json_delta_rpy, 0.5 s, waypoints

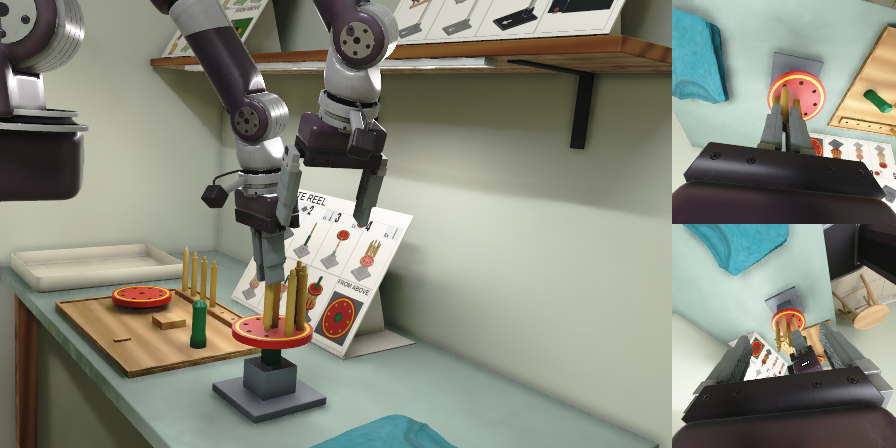R 389 -287 1103, 8 33 -94, -97 25 1, 94. L 400 -155 992, 15 1 -99, -1 100 1, 12. Base. Camera -96 -923 1225, 61 77 -17, 79 -61 7

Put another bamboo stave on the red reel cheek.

{"right": {"position": {"x": 0.1, "y": -0.1, "z": -0.1}}, "left": {"position": {"x": 0.1, "y": -0.1, "z": -15.7}, "rotation": {"roll": -0.1, "pitch": -0.1, "yaw": 0.0}, "grip": 0.00}, "base": {"forward": 0.1, "left": 0.1, "turn_left": 0.0}}
